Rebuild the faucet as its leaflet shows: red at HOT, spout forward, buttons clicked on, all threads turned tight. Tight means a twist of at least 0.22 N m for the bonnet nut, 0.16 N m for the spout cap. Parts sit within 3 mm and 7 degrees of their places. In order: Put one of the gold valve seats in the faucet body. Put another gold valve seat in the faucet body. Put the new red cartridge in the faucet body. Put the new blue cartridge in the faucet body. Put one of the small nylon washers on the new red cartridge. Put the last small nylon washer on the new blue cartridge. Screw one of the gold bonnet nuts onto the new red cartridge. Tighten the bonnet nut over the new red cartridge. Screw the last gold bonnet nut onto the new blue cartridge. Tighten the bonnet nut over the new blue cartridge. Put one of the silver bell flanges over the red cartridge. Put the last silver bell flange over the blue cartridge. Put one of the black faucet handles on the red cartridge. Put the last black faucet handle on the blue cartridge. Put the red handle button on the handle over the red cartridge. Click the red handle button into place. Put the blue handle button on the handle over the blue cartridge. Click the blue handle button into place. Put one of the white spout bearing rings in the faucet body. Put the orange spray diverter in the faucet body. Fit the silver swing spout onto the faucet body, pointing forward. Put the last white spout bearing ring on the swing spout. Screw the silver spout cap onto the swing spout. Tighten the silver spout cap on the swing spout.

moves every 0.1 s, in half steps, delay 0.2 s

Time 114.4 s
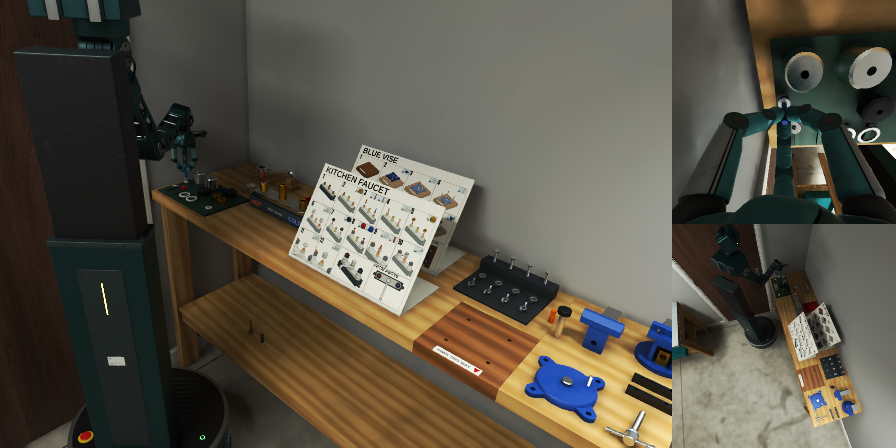C527 R366677712500600500525500403002t500491652i509505652m492505652e363627630

R519444489
R534438477500504500500
R552438467498508499500
R569448456498512499500
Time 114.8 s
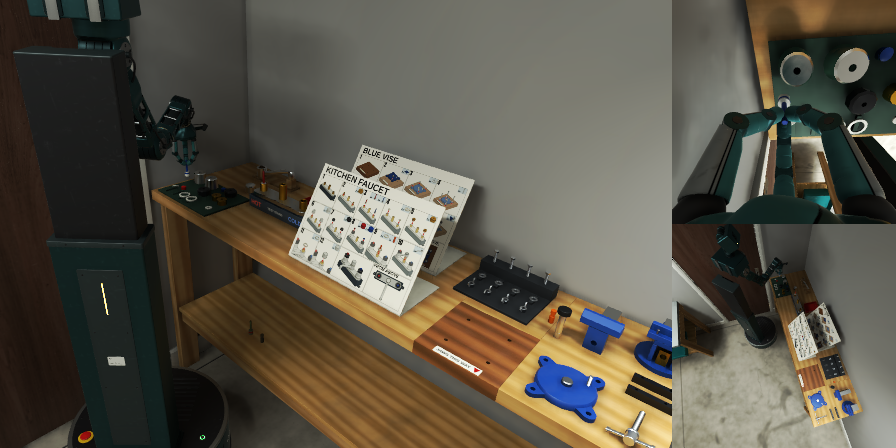C527 R369666711500600501525501403002t500491652i509505652m492505652e365627630

R579464451499512502500
R580486449499512502500
R579502451498512499500
R583504449498514499500
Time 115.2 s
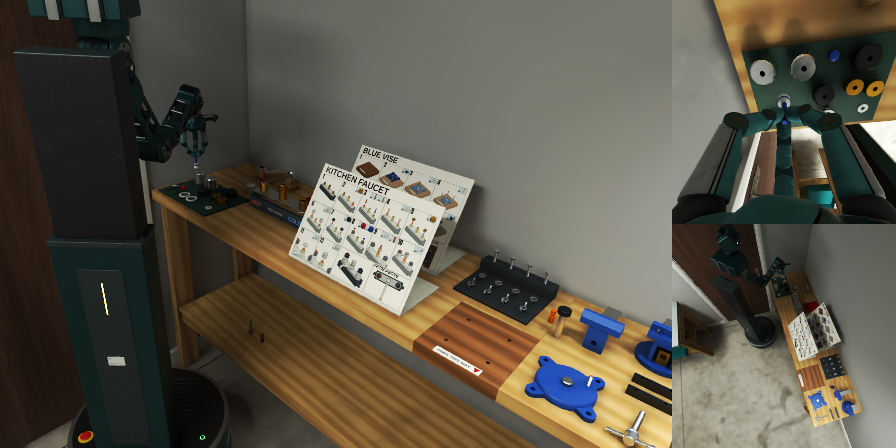C527 R384657702499600501517501401002t500491652i509505652m492505652e370629626

R588496447498516499500
R591488447500518500500
R592484445498518499500
R591482447498516499500
